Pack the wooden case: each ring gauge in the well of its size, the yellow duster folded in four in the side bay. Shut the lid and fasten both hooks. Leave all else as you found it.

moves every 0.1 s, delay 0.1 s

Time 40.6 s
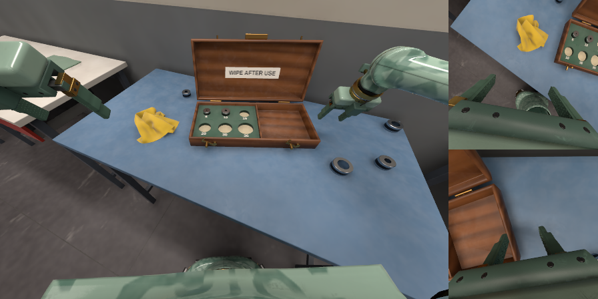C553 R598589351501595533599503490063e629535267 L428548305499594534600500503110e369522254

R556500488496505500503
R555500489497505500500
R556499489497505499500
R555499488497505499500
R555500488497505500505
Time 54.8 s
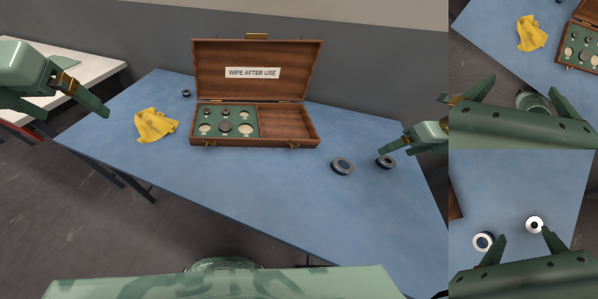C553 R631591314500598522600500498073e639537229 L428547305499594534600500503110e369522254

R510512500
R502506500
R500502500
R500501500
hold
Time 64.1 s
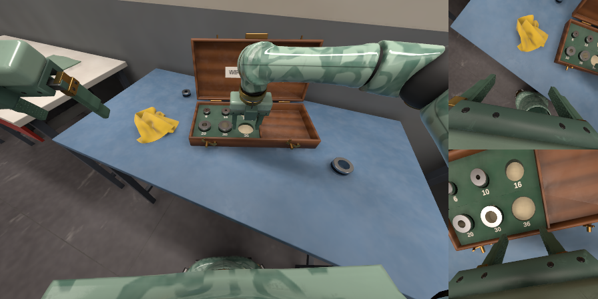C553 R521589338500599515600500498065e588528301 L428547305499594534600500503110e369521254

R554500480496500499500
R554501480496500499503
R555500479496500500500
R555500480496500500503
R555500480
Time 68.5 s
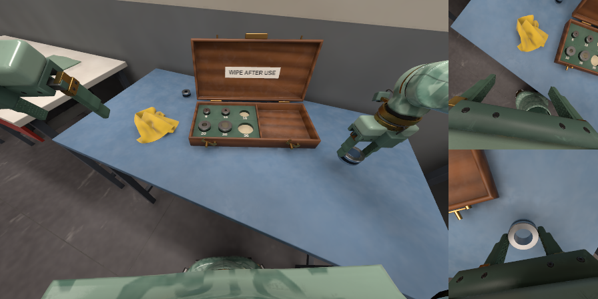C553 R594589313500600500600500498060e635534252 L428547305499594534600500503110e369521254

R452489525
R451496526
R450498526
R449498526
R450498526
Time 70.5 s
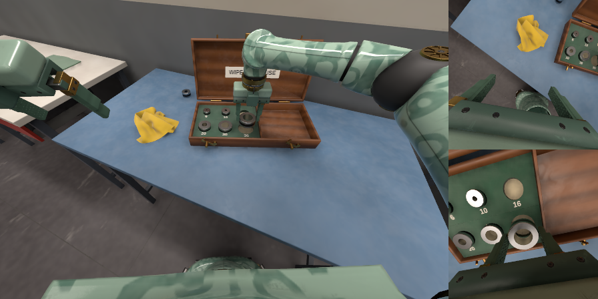C553 R521591351500600500600500498060e577531304 L428547305499594534600500503110e369521254

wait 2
R500503499
R500509498
R500512498
R500513498
R500512499
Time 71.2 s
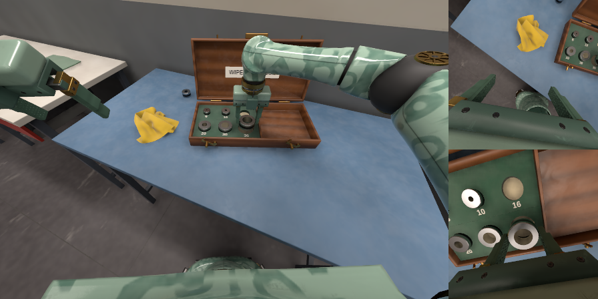C553 R521594351500600500600500498060e577533304 L428547305499594534600500503110e369521254

R500510499
R500508499
R500506499
R500503499
hold
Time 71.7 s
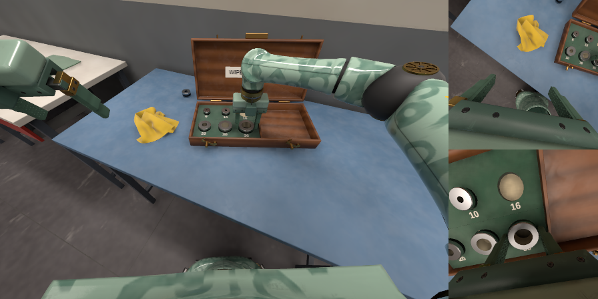C553 R520600351500600500600500498060e576536304 L428547305499594534600500503110e369521254

hold
R500501499500500500510
R500501499500500500507
hold
hold
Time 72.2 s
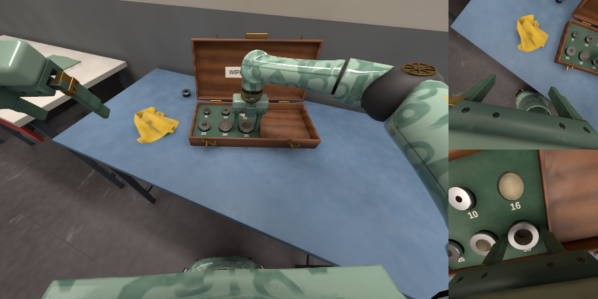C553 R520601351500600500600500498067e576537304 L428547305499594534600500503110e369521254

R500495500
R500487500
R502474498
R506459495501500500500
R514454487503500500495
R523458478505500500500
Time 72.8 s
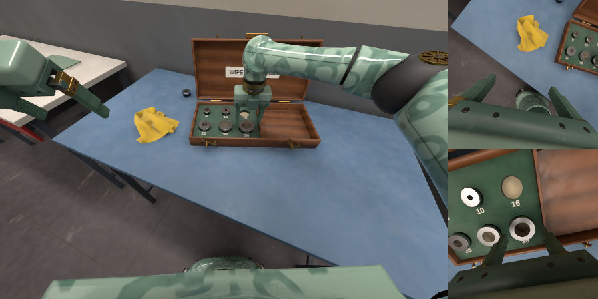C553 R522591350500600500600500498067e579531304 L428547305499594534600500503110e369521254

R531463473506499500495
R535465470507499500500
R535468468507499500495
R535469468507499500500
R536468468506499500496
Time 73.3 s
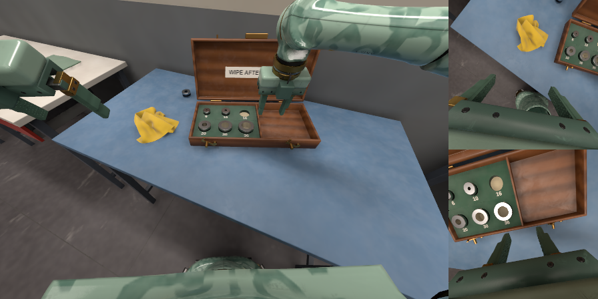C553 R537571336500599513600500499053e601518293 L428547305499594534600500503110e369521254

R536468468506499500500
R536468467507498500496
R536468467507498500500
R534469470506499499496
R532471472505499499500
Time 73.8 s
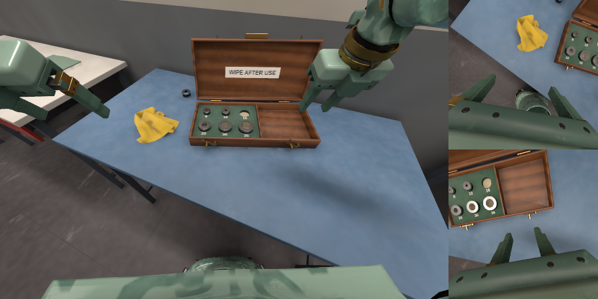C553 R556555320499596527600501502045e621514272 L428547305499594534600500503110e369521254

R526477477504499500500
R518484484503500500500
R510491491
hold
hold
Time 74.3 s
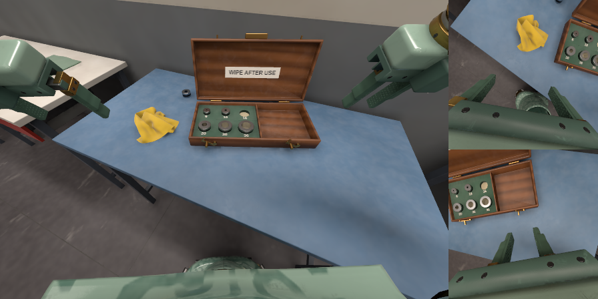C553 R567544310499594534600500503041e630515258 L428547305499594534600500503110e369521254

hold
hold
B500501499
B502506497
B504514495
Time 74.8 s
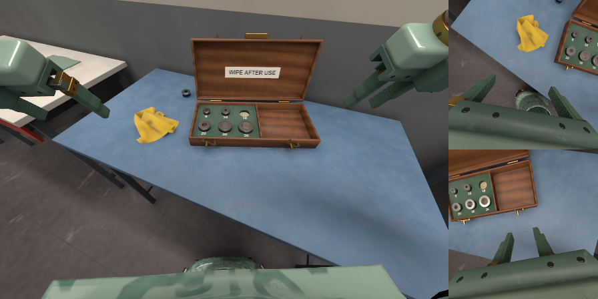C553 R568544310499594534600500503041e630515258 L428547305499594534600500503110e369521254

B506522491
B508529488
B510536485
B512543482
B513549479
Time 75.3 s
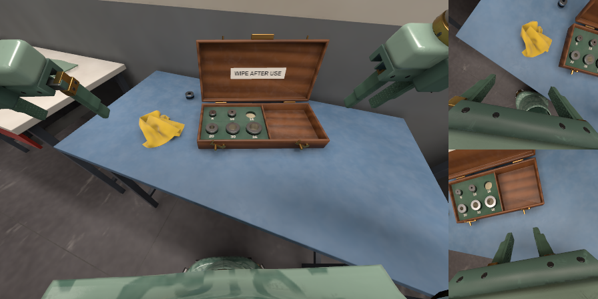C553 R568544310499594534600500503041e631515258 L428547305499594534600500503110e371521253

B515555477
B516558476
B518563474
B519567472
B520568471
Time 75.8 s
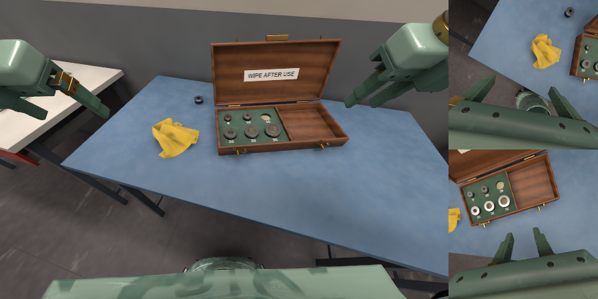C553 R568544310499594534600500503041e632515259 L428547305499594534600500503110e372521252

B521571470
B521572470
B520572470
B520570471
B520569471
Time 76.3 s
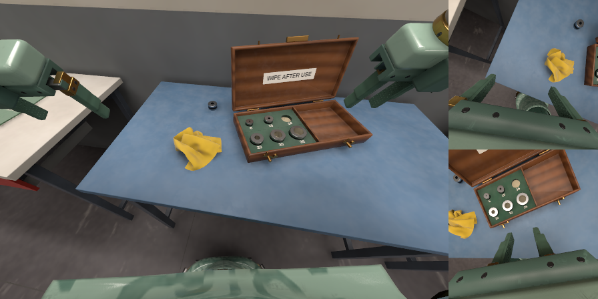C553 R568544310499594534600500503041e633515259 L428547305499594534600500503110e373521252

B519565473
B518563474
B516558476
B514552478
B513548480
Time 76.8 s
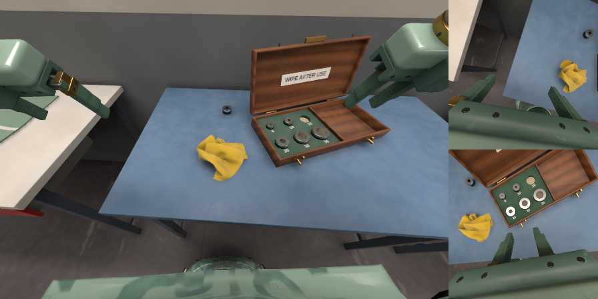C553 R568544310499594534600500503041e633514258 L428547305499594534600500503110e372521252

B512542482
B510536485
B508528488
B505520491
B503513495
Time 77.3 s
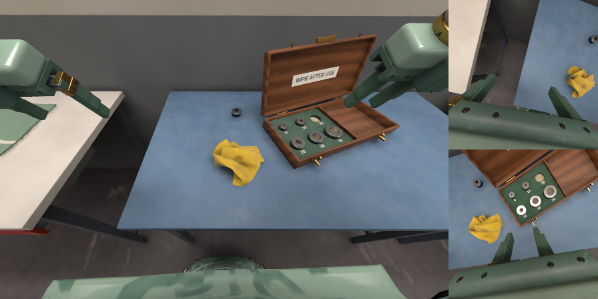C553 R568544310499594534600500503041e631514258 L428547305499594534600500503110e371521253

hold
hold
hold
R496502504
R487504511500501500504
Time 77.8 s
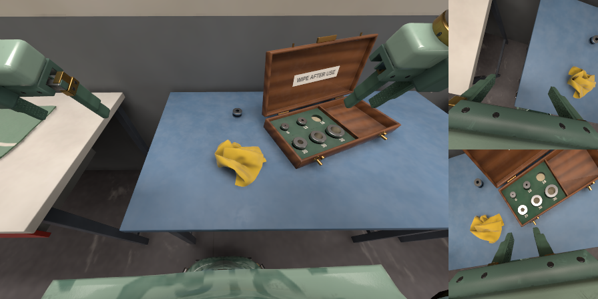C553 R568544310499594534600500503041e629514258 L428547305499594534600500503110e369521254

R477508522501502500500
R470512530501503500504
R465514535501503500500
R463514536501503500504
R463514536502503500500
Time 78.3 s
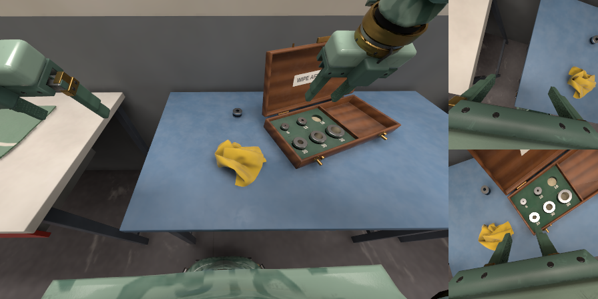C553 R553550324501594534600500499053e620511272 L428547305499594534600500503110e369521254

R462515536502504500503
R462515537502504500500
R461515538502503500504
R462514537502503500500
R462514536502503500504
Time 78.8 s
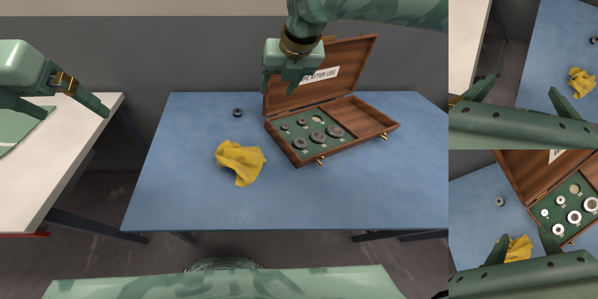C553 R533558343503594535600499492060e600511291 L428547305499594534600500503110e369521254

R463516537502503500500
R464518537502503501500
R471522534502503501500
R479525529502502500500
R489529523
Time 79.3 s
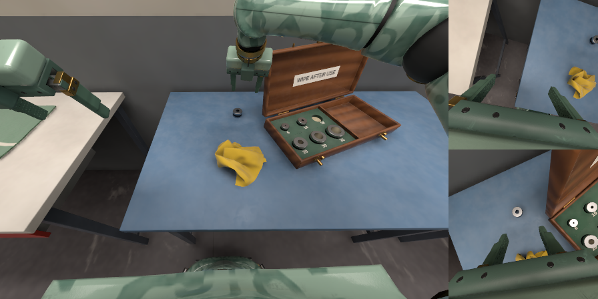C553 R516568361505593536599500486064e577517302 L428547305499594534600500503110e369521254

R495532519502500500503
R500534516
R502535514
R503535513
R503533513
